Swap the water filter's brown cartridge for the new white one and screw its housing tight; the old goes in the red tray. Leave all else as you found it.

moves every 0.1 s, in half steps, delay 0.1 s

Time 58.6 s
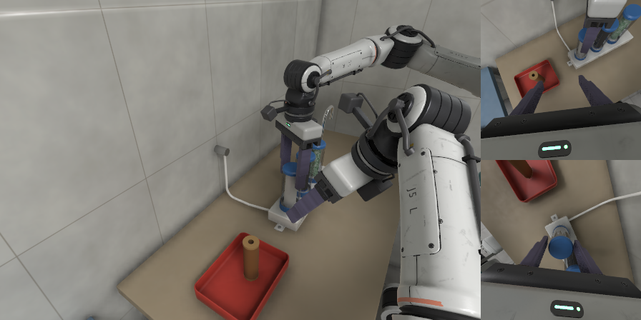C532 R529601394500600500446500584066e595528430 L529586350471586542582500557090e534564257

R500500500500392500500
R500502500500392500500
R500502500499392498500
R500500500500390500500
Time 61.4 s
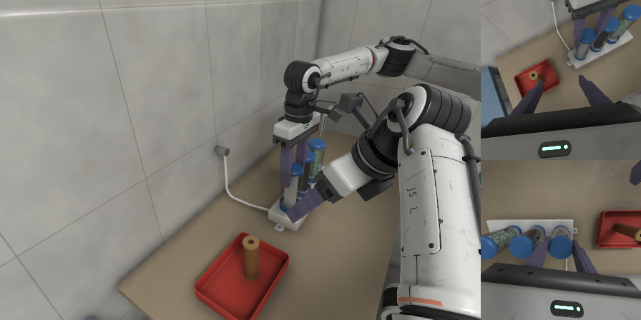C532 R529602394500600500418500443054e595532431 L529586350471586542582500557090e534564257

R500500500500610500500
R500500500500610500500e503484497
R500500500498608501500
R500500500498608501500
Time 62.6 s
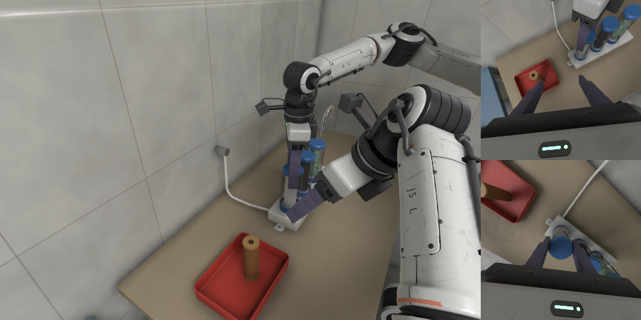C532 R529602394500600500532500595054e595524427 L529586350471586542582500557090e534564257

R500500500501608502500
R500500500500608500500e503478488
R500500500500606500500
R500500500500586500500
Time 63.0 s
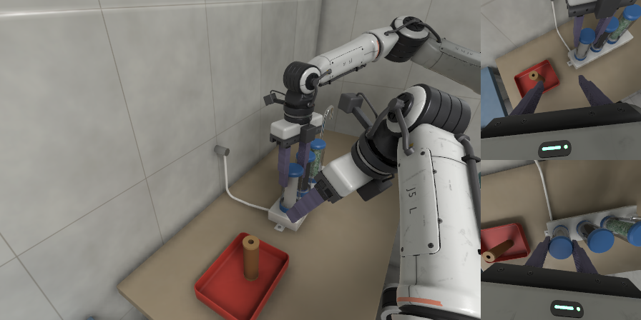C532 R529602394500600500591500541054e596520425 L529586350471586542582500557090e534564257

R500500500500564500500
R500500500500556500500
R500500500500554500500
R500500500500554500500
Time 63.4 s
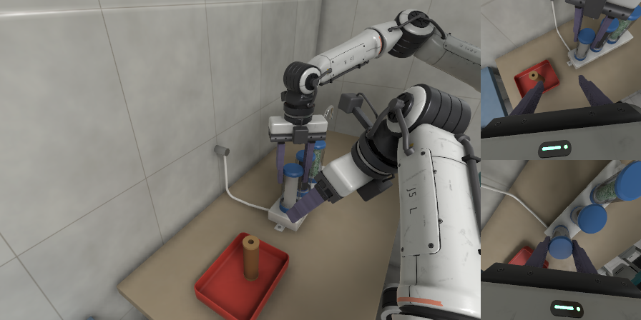C532 R529602394500600500600500493054e596518424 L529586350471586542582500557090e534564257

R500500500500554500500
R500500500500536500500
hold
hold
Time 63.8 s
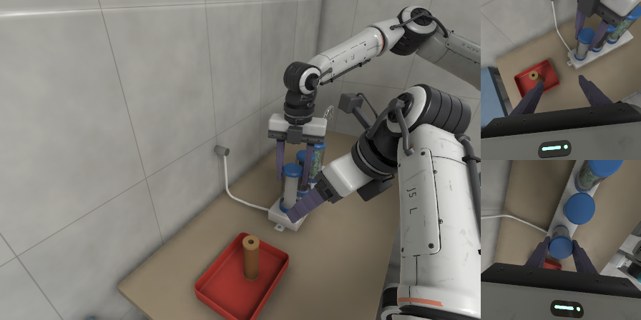C532 R529602394500600500594500466054e596517423 L529586350471586542582500557090e534564257

R500500500502506499518
hold
R500500500500506500500
hold
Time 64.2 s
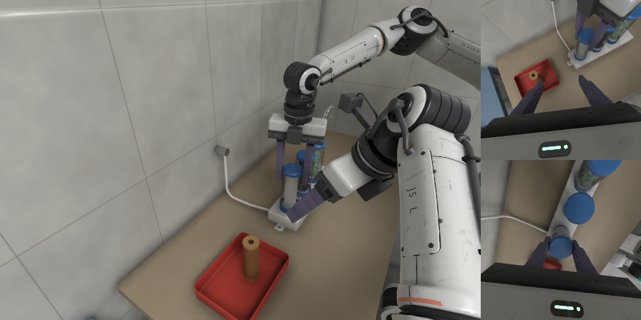C532 R529602394500600500594500465070e596517423 L529586350471586542582500557090e534564257

hold
hold
R500496500
R501476502
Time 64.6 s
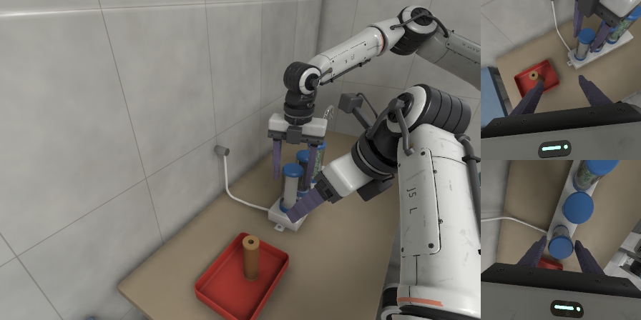C532 R529602394500600500593500464072e596516423 L529586350471586542582500557090e534564257

R501450502500500500540
R503430503498500505540
R511422506494500511540
R522440514489500518540
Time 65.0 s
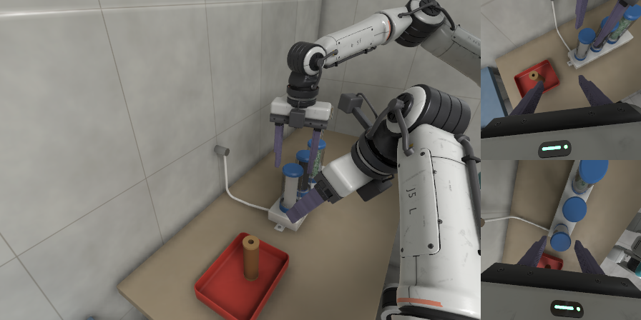C532 R530588395496600498593503464088e602509425 L529586350471586542582500557090e534564257

R530464517485500525540
R533476518482500528500
R533478520483500530500
R535478519485500529500
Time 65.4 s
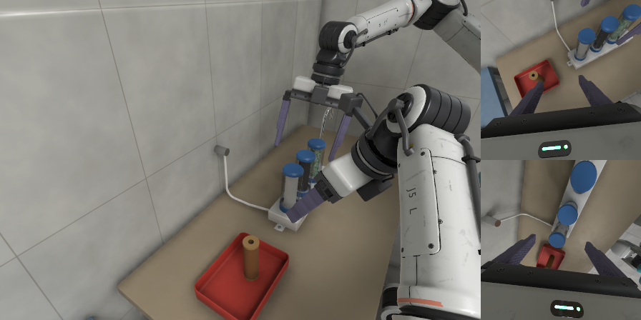C532 R537581399474596486591519462128e620504442 L529586350471586542582500557090e534564257

R532480516485500525500
R525484511487498519500
R517490508491498513500e545506526
R509494505496500506500
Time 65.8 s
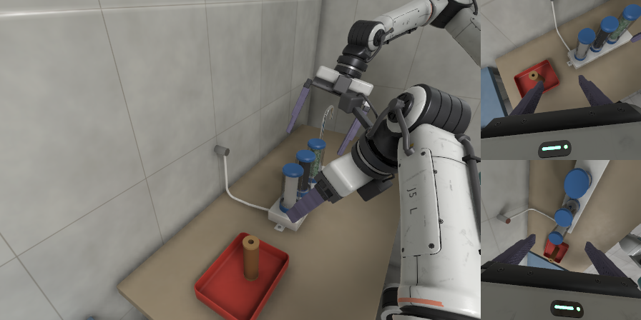C532 R543578402459588477587530461128e636506452 L529586350471586542582500557090e534564257

hold
hold
hold
hold
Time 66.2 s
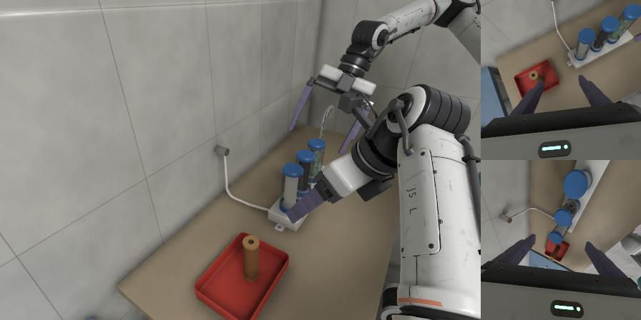C532 R543577402459588477587530460128e636505452 L529586350471586542582500557090e534564257

hold
hold
hold
hold
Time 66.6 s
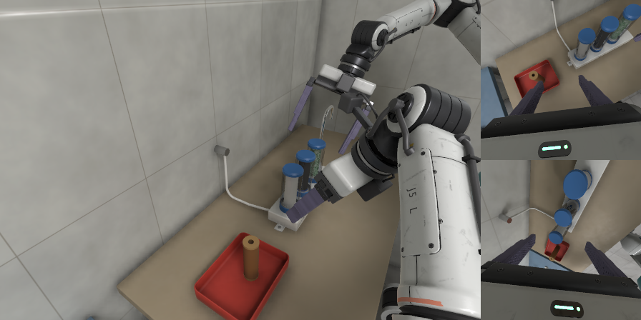C532 R543577402459588477587530460128e636505452 L529586350471586542582500557090e534564257

hold
hold
hold
hold
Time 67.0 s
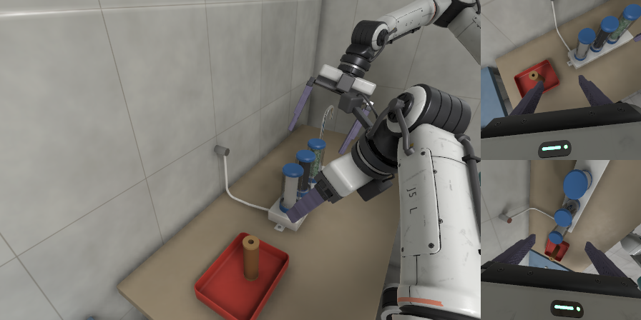C532 R543577402459588477587530460128e636505452 L529586350471586542582500557090e534564257

done
